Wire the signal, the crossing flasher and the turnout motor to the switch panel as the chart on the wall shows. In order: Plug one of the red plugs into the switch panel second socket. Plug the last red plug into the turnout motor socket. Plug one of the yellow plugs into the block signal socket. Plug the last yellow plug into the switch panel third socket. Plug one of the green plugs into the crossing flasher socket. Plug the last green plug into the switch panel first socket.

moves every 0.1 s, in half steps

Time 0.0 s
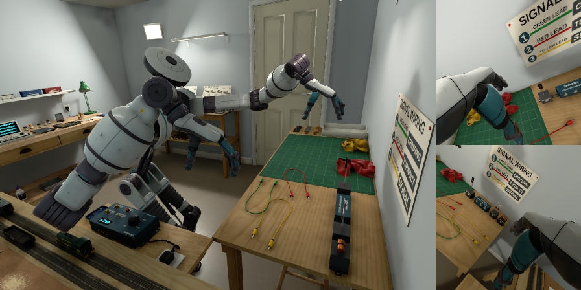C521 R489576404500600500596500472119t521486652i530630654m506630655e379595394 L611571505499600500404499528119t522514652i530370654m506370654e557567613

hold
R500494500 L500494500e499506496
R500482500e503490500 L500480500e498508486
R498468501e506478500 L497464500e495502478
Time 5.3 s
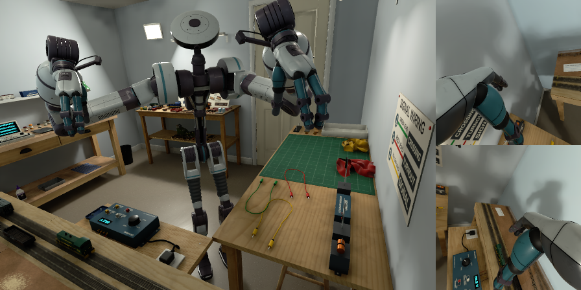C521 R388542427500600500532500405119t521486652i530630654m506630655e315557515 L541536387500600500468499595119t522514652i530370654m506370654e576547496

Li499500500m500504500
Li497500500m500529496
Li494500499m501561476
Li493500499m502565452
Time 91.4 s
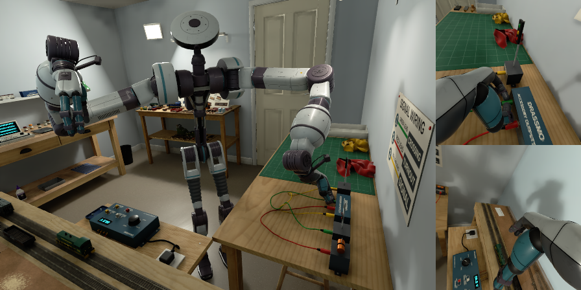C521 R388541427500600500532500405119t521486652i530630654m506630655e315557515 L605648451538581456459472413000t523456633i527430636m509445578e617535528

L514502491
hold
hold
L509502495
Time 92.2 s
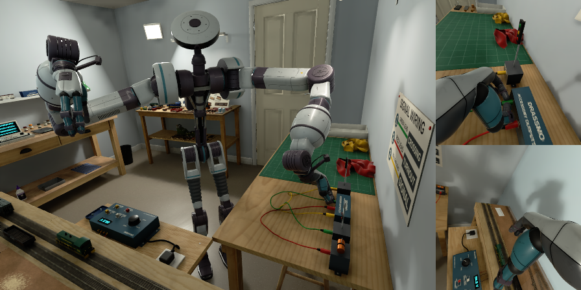C521 R389541427500600500532500405119t521486652i530630654m506630655e315556514 L605648451538581456459472413000t524456633i528430636m509445578e617535528

Lt504481490
hold
hold
L500502500t502485492i502515491
L502502499t501495498i501505498
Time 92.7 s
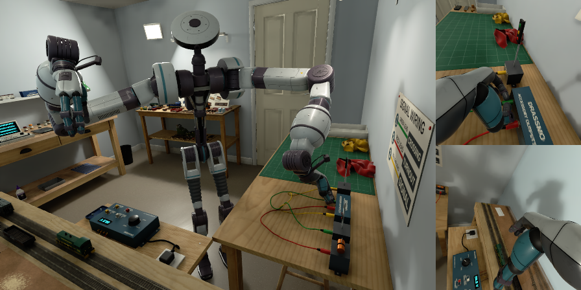C521 R388542427500600500532500405119t521486652i530630654m506630655e315557515 L604648451538581456459472413000t524456633i530430636m509445578e617535528

Lt499500500i498500500
Lt499500500i493499500
L502502499t500502500i497499500
L500498500i499498500
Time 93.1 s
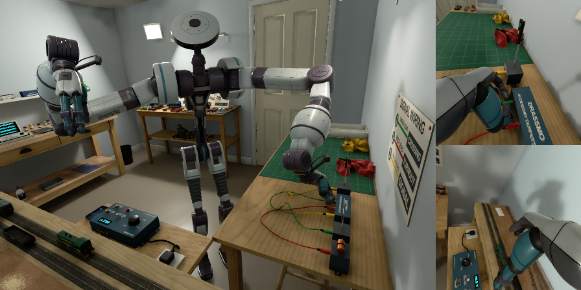C521 R388541427500600500532500405119t521486652i530630654m506630655e315557515 L605648451538581456459472413000t523457633i528429637m509445578e617535528

L494482502t501504500i499496500
L487464506501502502500t501508501i498491499m500501504
L476450515503510503500t501509501i498490499m500502508
L467450523504520507500t500505500i499493499m500502509
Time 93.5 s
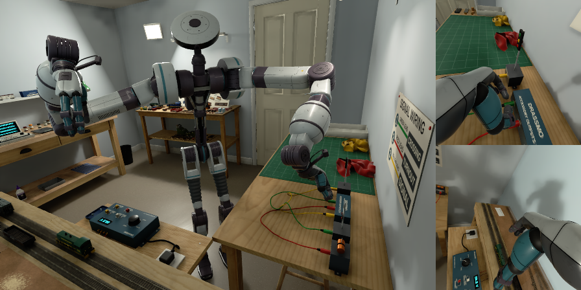C521 R389541427500600500532500405119t521486652i530630654m506630655e315557514 L602642452536582456457473414010t524464634i526421636m509446582e618531531

L458452530505528509500t500501499m500500509e520456533
L450452537508532509500m499499507
L445444544509532511500t500499500i500501500
L443436548509530511500
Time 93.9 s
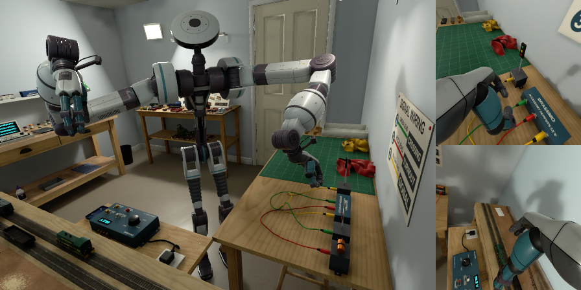C521 R388541427500600500532500405119t521486652i530630654m506630655e315556515 L592631460521586453441473424013t524465633i526418635m508446592e623522538

L449422548506524508500m500500501
L452418548505518503500
L456424544505512503500e508456528
L460430539e504458520
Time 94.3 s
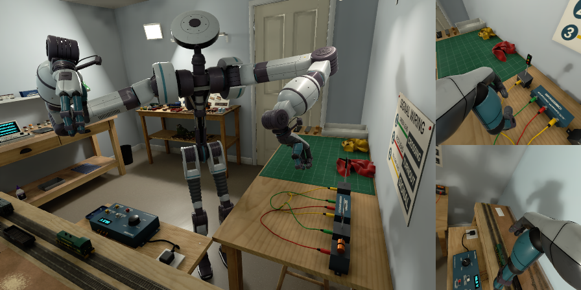C521 R389541427500600500532500405119t521486652i530630654m506630655e315556515 L581616470511588454431473432012t524465633i526419635m508446593e626514546

L466440531501502502500e502466514
L472454526
L483474514
L495488504
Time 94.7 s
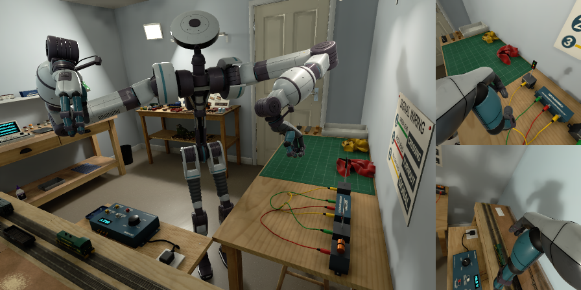C521 R388541427500600500532500405119t521486652i530630654m506630655e315557515 L575605476510588454431473433012t524465633i526419635m508446593e627508549

hold
hold
hold
hold
hold
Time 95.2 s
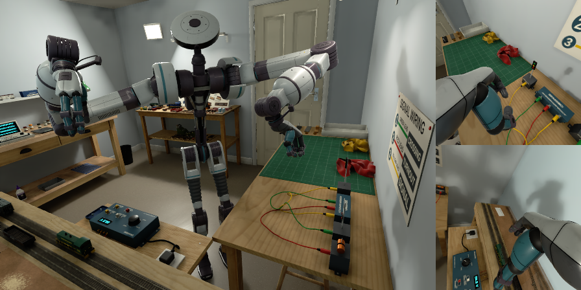C521 R388541427500600500532500405119t521486652i530630654m506630655e315556515 L576605476510589455431473433012t524465633i526419635m508446593e627508548

L499498498
hold
hold
hold
